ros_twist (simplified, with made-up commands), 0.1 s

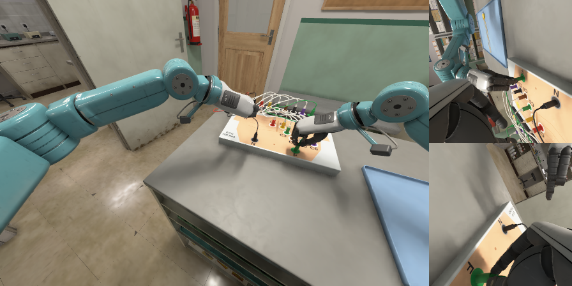R 542 -275 72, 29 -11 -95, 39 92 1, 0, tips 14 36 124, 16 54 125, 7 44 64. L 588 -95 163, 72 -42 -56, 50 86 0, 8, tips 15 -30 124, 15 -63 126, 7 -43 74. Base. Head 0 43. Camera 200 1 390, 73 0 -68, 0 -100 0

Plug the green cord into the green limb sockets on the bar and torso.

right_twist: {linear: {x: 0.001, y: 0.002, z: 0.017}, angular: {x: 0.00, y: 0.00, z: 0.00}}
right_gripper: {position: 0.000}
right_thumb: {thumb_x: 0.000, thumb_y: 0.000, thumb_z: 0.000}
right_index: {index_x: 0.000, index_y: 0.000, index_z: 0.000}
right_middle: {middle_x: 0.000, middle_y: 0.000, middle_z: 0.000}
left_twist: {linear: {x: 0.000, y: 0.000, z: 0.000}, angular: {x: 0.00, y: 0.00, z: 0.00}}
left_gripper: {position: 0.008}
left_thumb: {thumb_x: 0.000, thumb_y: 0.000, thumb_z: 0.000}
left_index: {index_x: 0.000, index_y: 0.000, index_z: 0.000}
left_middle: {middle_x: 0.000, middle_y: 0.000, middle_z: 0.000}
cmd_vel: {linear: {x: 0.000, y: 0.000}, angular: {z: 0.00}}
head: {pan: 0.00, tilt: 0.00}
